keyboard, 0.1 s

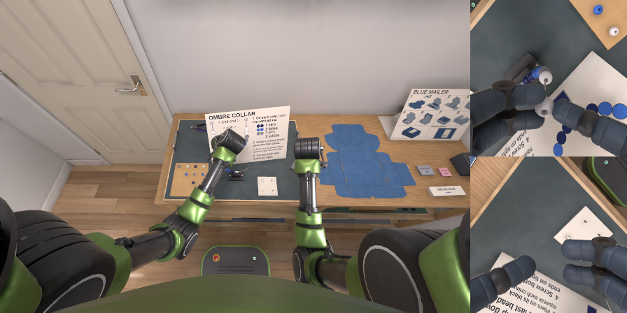R 278 741 377, 0 100 -1, -68 0 -74, 20, tips 0 -19 129, 12 18 131, -12 18 131. L -58 781 432, 0 100 0, -66 0 75, 4, tips 0 11 128, 12 -11 130, -12 -10 130. Base. Camera 1769, 0 87 50, 100 0 0

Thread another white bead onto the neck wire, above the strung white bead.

L> a1 f3 x4 index 0 -1 1
